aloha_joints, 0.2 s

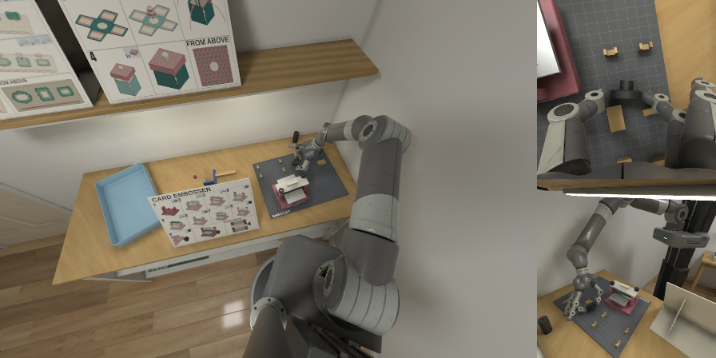R joints 1 76 21 70 -6 48 -38, 659 242 44, -13 41 -90, 91 42 5, 49, tips 0 -38 175, 30 110 169, 0 34 177, -30 111 168. Torso joints 928. Base. Head 20 61. Camera 2 180 979, 46 17 -87, 35 -94 0
[0.020, 1.322, 0.367, 1.218, -0.108, 0.845, -0.658, 0.32, 0.000, -0.038, 0.175, 0.030, 0.110, 0.169, 0.000, 0.034, 0.177, -0.030, 0.111, 0.168, 0.928, 0.000, 0.000, 0.000, 0.353, 1.058]

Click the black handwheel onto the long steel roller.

[0.020, 1.321, 0.367, 1.218, -0.108, 0.845, -0.658, 0.22, 0.000, -0.019, 0.171, 0.030, 0.106, 0.171, 0.000, 0.005, 0.168, -0.030, 0.103, 0.173, 0.928, 0.000, 0.000, 0.000, 0.352, 1.058]
